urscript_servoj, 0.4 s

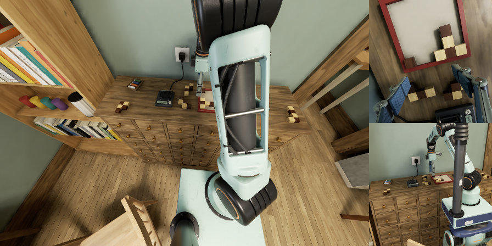R joints -37 30 -32 93 17 62 90, 529 115 85, 0 -1 -100, -100 0 0, 91. Torso joints 425. Base. Head 6 57. Camera -11 142 547, 54 5 -84, 10 -100 0
servoj([-0.6373, 0.5166, -0.5558, 1.6217, 0.2910, 1.0880, 1.5745])
rq_move(87)
set_torso([0.425])
set_base([0.000, 0.000, 0.0000])
set_head([0.0993, 0.9979])

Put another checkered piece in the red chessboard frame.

servoj([-0.5523, 0.7602, -0.5005, 1.2602, 0.3578, 1.2054, 1.6047])
set_base([0.000, 0.000, 0.0001])
